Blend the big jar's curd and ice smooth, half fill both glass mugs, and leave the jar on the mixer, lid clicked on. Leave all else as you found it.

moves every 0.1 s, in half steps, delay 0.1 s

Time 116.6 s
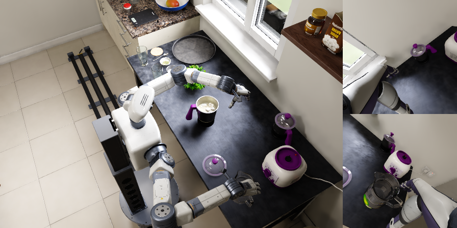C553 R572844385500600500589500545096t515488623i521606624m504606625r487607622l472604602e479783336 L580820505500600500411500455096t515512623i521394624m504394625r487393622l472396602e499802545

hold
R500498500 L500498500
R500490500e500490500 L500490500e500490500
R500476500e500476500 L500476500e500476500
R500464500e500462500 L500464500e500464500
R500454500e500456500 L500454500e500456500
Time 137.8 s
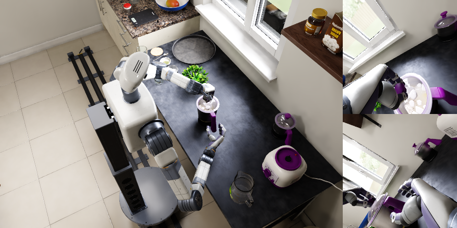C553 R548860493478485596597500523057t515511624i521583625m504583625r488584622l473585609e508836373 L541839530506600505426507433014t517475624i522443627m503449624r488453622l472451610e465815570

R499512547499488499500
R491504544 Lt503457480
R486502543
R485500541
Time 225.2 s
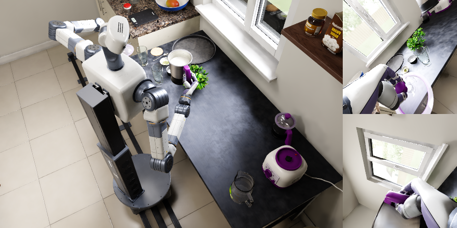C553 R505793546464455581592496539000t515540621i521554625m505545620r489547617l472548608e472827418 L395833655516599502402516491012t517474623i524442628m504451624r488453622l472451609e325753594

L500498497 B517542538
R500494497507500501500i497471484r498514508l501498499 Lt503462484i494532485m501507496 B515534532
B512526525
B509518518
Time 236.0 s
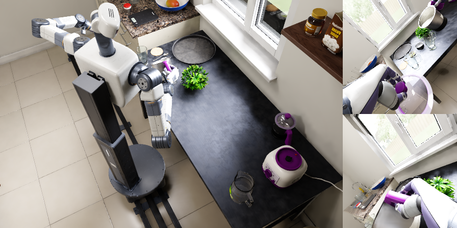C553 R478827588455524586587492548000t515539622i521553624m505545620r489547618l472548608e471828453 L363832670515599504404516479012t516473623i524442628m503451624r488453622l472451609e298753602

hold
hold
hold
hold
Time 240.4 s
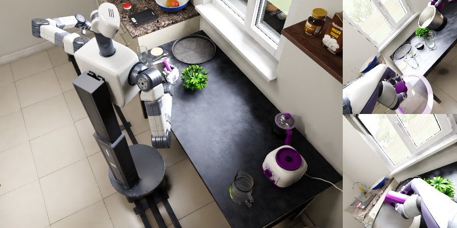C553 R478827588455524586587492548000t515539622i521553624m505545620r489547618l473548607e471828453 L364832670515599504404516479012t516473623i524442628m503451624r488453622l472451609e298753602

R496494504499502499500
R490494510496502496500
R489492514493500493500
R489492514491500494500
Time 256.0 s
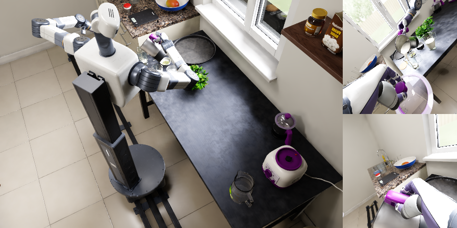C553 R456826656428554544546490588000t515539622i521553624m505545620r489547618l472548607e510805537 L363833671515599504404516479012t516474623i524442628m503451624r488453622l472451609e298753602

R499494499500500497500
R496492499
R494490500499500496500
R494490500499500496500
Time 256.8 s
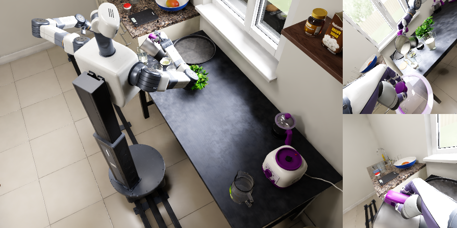C553 R455825657430557543546490588000t515540622i521553624m505545620r489547618l472548607e509804538 L363833671515599504404516479012t516474623i524442628m503451624r488453622l472451609e298753602

hold
R499492499499500496500
R496490499498500493500
R494488500498500493500
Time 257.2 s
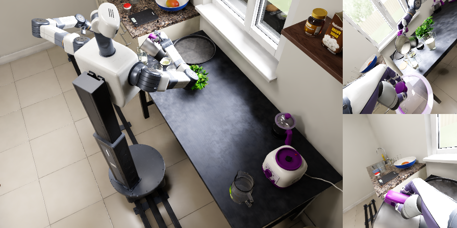C553 R455825657431558542546490588000t515540622i521553624m505545620r489547618l472548607e509804538 L363832671515599504404516479012t516474623i524442628m503451624r488453622l472451609e298753602

R493488499497500494500
R496490499
hold
hold
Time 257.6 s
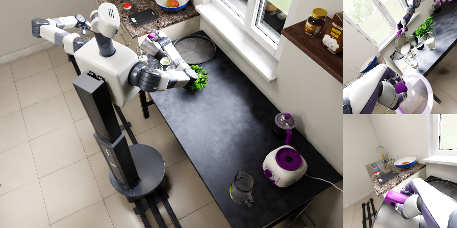C553 R454825657432561542545490589000t515540622i521553624m505545620r489547618l472548607e509803539 L363833671515599504404516479012t516474623i524442628m503451624r488453622l472451609e298753602

Ri498472484l503499499
hold
hold
R499494499500500497500
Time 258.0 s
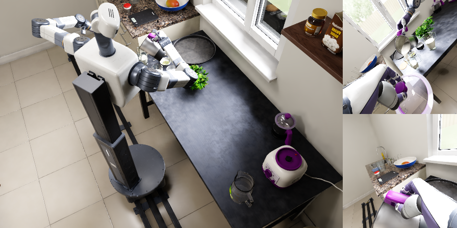C553 R454825657432561542545490589000t515539622i521553624m505545620r489547618l474548607e509803539 L363832671515599504404516479012t516474623i524442628m503451624r488453622l472451609e298753602

R497492500499500496500
R496490501497500494500r498512506l500499500
R496490501497500494500
hold
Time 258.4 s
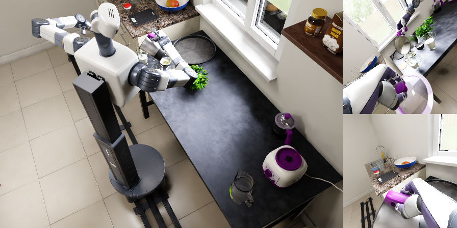C553 R453824658434563541545490589000t515540622i521553624m505545620r489547618l473548607e508802541 L363832671515599504404516479012t516474623i524442628m503451624r488453622l472451609e298753602

hold
hold
hold
hold
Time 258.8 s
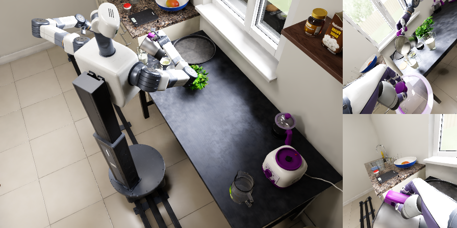C553 R453824658434564541545490589000t515540622i521553624m505545620r489547618l473548607e508802541 L363832671515599504404516479012t516474623i524442628m503451624r488453622l472451609e298753602

R497496497
hold
R504498493506500508500
R515500490513500521500
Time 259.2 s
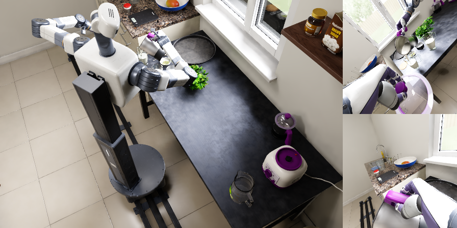C553 R453824658433562541545490589000t515540622i521553624m505545620r489547618l473548607e508803540 L363833671515599504404516479012t516474623i524442628m503451624r488453622l472451609e298753602

R520504488516500529500
R517500491515500528500
R507498493509500520500
Ri498473485l500499500
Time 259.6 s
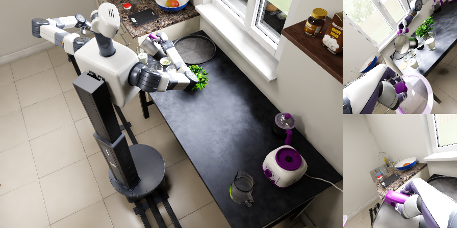C553 R455825657424546546547490588000t515540622i521553624m505545620r489547618l473548607e509806535 L364832670515599504404516479012t516474623i524442628m503451624r488453622l472451609e299753602

hold
hold
hold
R501494499
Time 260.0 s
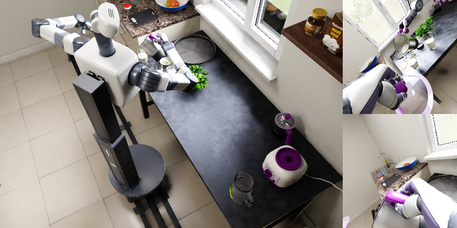C553 R455825657424545546547490588000t515540622i521553624m505545620r489547618l472548608e509807535 L363833671515599504404516479012t516474623i524442628m503451624r488453622l472451609e298753602

hold
hold
hold
hold
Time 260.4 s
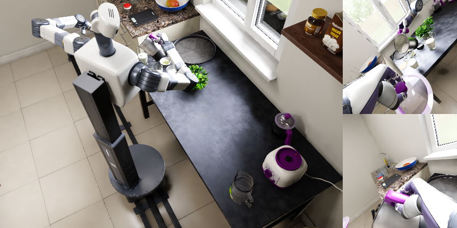C553 R455825657424545546547490588000t515540622i521553624m505545620r489547618l472548608e509806535 L363832671515599504404516479012t516474623i524442628m503451624r488453622l472451609e298753602

hold
hold
hold
hold
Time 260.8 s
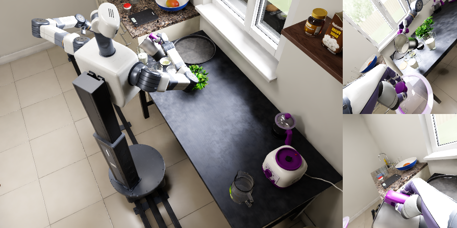C553 R455825657424545546547490588000t515540622i521553624m505545620r489547618l472548608e509806535 L363832671515599504404516479012t516474623i524442628m503451624r488453622l472451609e298753602

hold
hold
R497492500498500493500
R496490501496500487500e499490513
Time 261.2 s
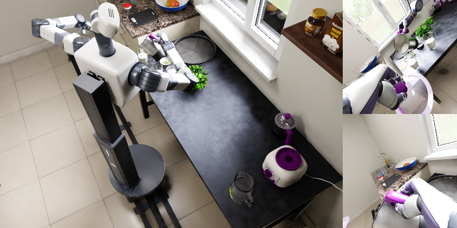C553 R455825657424546546547490588000t515540622i521553624m505545620r489547618l472548608e509807535 L363832671515599504404516479012t516474623i524442628m503451624r488453622l472451609e298753602

R493488502493500485500e499486516
R493492502493500485500e499486516
R493492502494500486500e497490514
R496490501496500487500e499490516
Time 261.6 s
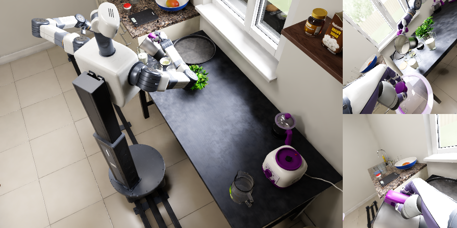C553 R454825657429555544546490588000t515540622i521553624m505545620r489547618l472548608e509805538 L363832671515599504404516479012t516474623i524442628m503451624r488453622l472451609e299753602

R494490500494500489500e497490514
R494492500494500489500e497490514
R492492500496500490500e497490514
R493492502497500492500e499490513
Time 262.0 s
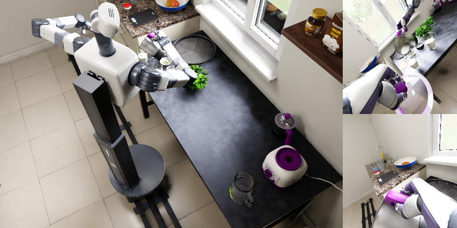C553 R453824658434563541545490589000t515540622i521553624m505545620r489547618l472548608e508803541 L363833670515599504404516479012t516474623i524442628m503451624r488453622l472451609e299753602

R494492500e496494510
R497492500e497496506
R499494496499500499500e499498504
R501494496500500500500e501500501
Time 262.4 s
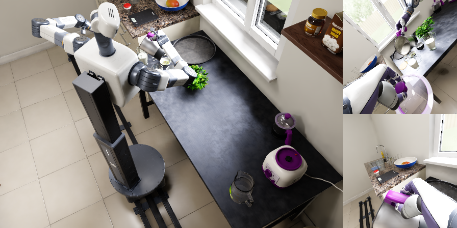C553 R452824659435564541545489589000t515540622i521553624m505545620r489547618l472548608e507802542 L363832671515599504404516479012t516474623i524442628m503451624r488453622l472451609e299753602

R508498491506500511500e507508487
R518502490512500522500e511516474
R521504487515500531500e511520469
R518502490516500529500e507518473
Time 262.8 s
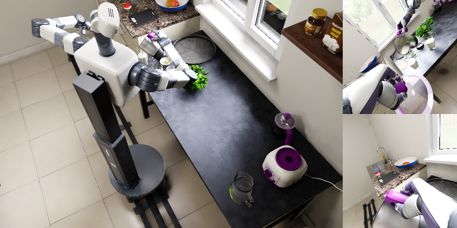C553 R454824658430556543546490588000t515540622i521553624m505545620r489547618l472548608e508804539 L363833671515599504404516479012t516474623i524442628m503451624r488453622l472451609e299753602

R510500493513500521500e504512484
Re501504496
hold
hold
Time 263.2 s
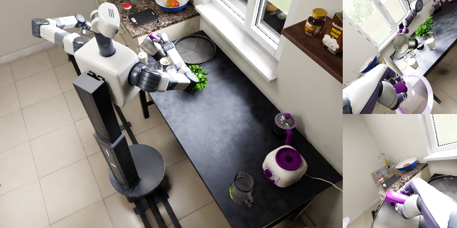C553 R455825657424545546547489588000t515540622i521553624m505545620r489547618l472548608e509806535 L363832671515599504404516479012t516474623i524442628m503451624r488453622l472451609e299753602

hold
R500494497
hold
hold
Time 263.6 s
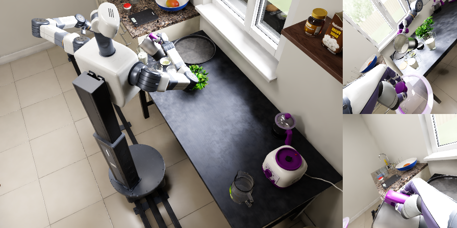C553 R455825657424545546547489588000t515540622i521553624m505545620r489547618l472548608e509806535 L363832671515599504404516479012t516474623i524442628m503451624r488453622l472451609e299753602

hold
hold
hold
hold
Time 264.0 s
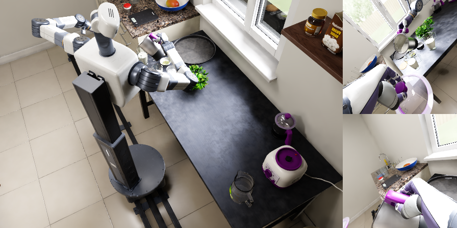C553 R455825657424545546547489588000t515540622i521553624m505545620r489547618l472548608e509806536 L363833671515599504404516479012t516474623i524442628m503451624r488453622l472451609e299753602

hold
hold
hold
hold
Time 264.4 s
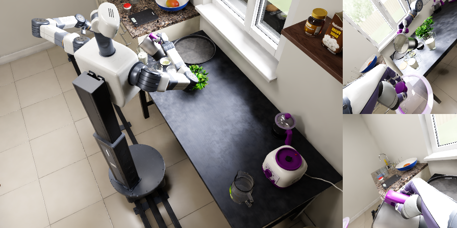C553 R455825657424545546547489588000t515540622i521553624m505545620r489547618l472548608e509806536 L363832671515599504404516479012t516474623i524442628m503451624r488453622l472451609e299753602

R508486494501502504500
R517474488503504508500
R528458483506504514500
R535448478509504517500
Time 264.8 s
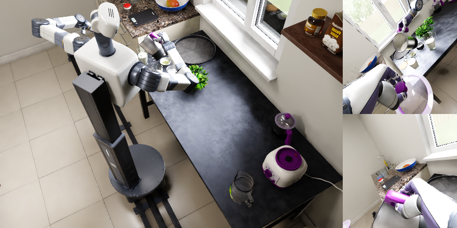C553 R458821656422541548549491587000t515540622i521553624m505545620r489547618l472548608e510807533 L363833671515599504404516479012t516474623i524442628m503451624r488453622l472451609e299753602

R546440475512506520500
R553438471512508522500 L503498497
R563440469513510524500 L513492493
R570444468514510525500 L530486487500498500500
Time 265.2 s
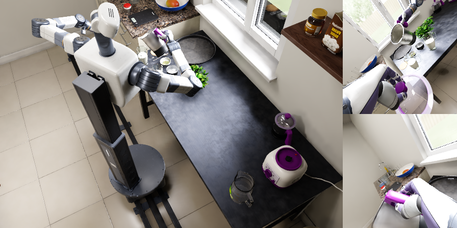C553 R468809651421526555555491583000t515540622i521553624m505545620r489547618l472548608e515808525 L364832670515599504404516479012t516474623i524442628m503451624r488453622l472451609e299753602

R579454465516510524500 L552476478500496503500
R589460463516510524500t504532484i498472485l502498499 L572470472500494503500
R594462463516510524500 L584464468500492503500
R597466463516512524500 L589460466499492501500
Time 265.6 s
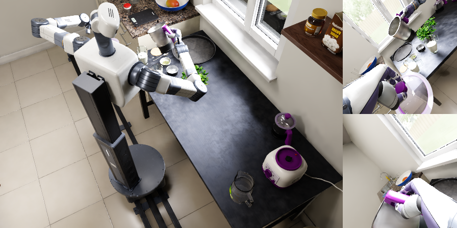C553 R482802646422511561561492579000t515540622i521554624m505545620r489547618l473548607e520807518 L374828667514599504404514476012t516474623i524442628m503451624r488453622l472451609e298752602

R597466463517512522500 L591460466499492501500
R594472463517512522500 L590462465499492501500
R596476465519512521500e529476461 L590462465499492501500
R593486465519512521500 L590462465499494501500
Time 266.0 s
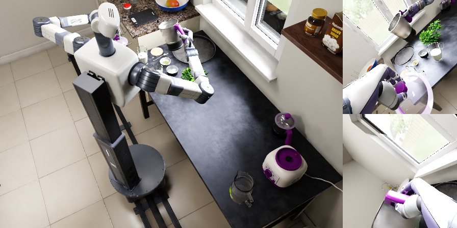C553 R501796639427493567568494573000t515539622i521554624m505545620r489547618l473548607e529801509 L392821660512599504405513471012t516474623i524442628m503451624r488453622l472451609e300753604

R594492463519512521500 L589460466499492501500
R594498463519512521500i498471484l500499500 L591460466499492501500
R594502463519512521500 L591462466499492501500
R591504463519512518500 L590462465499492501500
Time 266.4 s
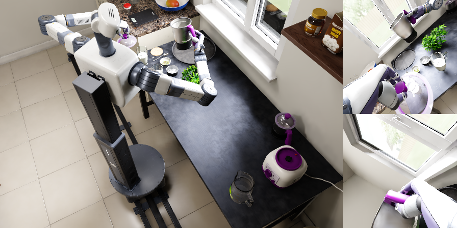C553 R522795632435475572575495566000t515539622i521554624m505545620r489547618l473548608e533797502 L412813653510599504407511466012t516474623i524442628m503451624r488453622l472451609e308755614

R586504466517510517500 L584464468499492501500e554502550
R576500471517510517500 L577466469499494501500
R559500477514508514500 L563472475500494503500
R542498482511506511500 L546478481
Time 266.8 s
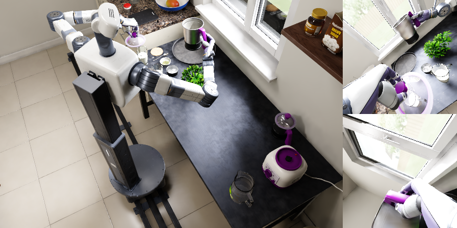C553 R538796626443462573579497561000t515539622i521554624m505545620r489547618l473548608e533797500 L427807648508600504408509462012t516474623i524442628m503451624r488453622l472451609e319756623

R521496490l499499500 L522488488
L506494494
hold
R496494499
